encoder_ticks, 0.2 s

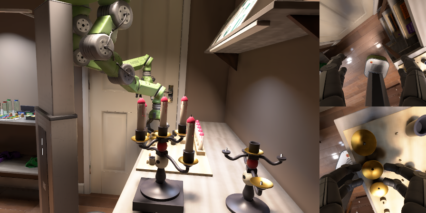R joints -14 -35 75 38 28 -94 102, 404 -117 837, 0 0 -100, 50 -87 0, 44, tips 19 -30 130, 18 30 131, -18 30 131, -18 -30 130. L joints -2 -2 66 41 131 133 -127, 546 181 1011, 0 0 -100, 17 -98 0, 126, tips 18 74 147, 18 -74 147, -18 -74 147, -18 74 147. Torso joints 841. Base. Camera -405 -1074 1217, 64 75 -17, 76 -65 4
1891,1652,2905,2482,2372,976,3210,44,19,-30,130,18,30,131,-18,30,131,-18,-30,130,2024,2025,2798,2520,3535,3565,601,126,18,74,147,18,-74,147,-18,-74,147,-18,74,147,841,0,0,2048

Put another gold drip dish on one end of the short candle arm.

1887,1667,2877,2476,2353,1008,3202,37,19,-26,130,18,25,131,-18,25,131,-18,-25,130,2024,2023,2800,2521,3534,3566,599,126,18,74,147,18,-74,147,-18,-74,147,-18,74,147,840,0,0,2048
